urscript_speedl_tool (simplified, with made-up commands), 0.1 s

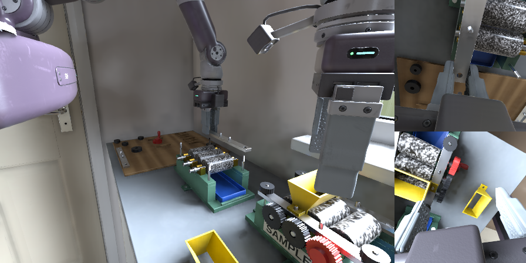R 146 93 203, 0 100 0, -44 0 -90, 94. L 40 171 600, -2 100 0, -87 -2 -49, 19. Base. Camera 304, 0 28 96, 100 0 0

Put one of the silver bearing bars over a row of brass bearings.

right: speedl(in_tool([0.000, 0.000, 0.000, 0.00, 0.00, 0.00]), a=5)
right: rq_move(0)
left: speedl(in_tool([0.007, -0.007, 0.014, 0.00, 0.03, 0.10]), a=5)
left: rq_move(255)
set_base([0.000, 0.000, 0.00])
